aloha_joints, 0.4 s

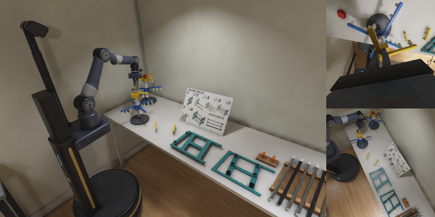R joints -3 45 62 -6 87 -22, 558 4 318, -23 -12 -97, 44 -90 0, 11. Torso joints 567. Base. Camera -518 -1233 960, 66 58 -48, 62 -78 -10
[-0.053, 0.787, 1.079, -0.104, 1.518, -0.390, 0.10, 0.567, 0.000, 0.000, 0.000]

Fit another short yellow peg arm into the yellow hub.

[-0.053, 0.811, 1.104, -0.105, 1.467, -0.384, 0.00, 0.567, 0.000, 0.000, 0.000]
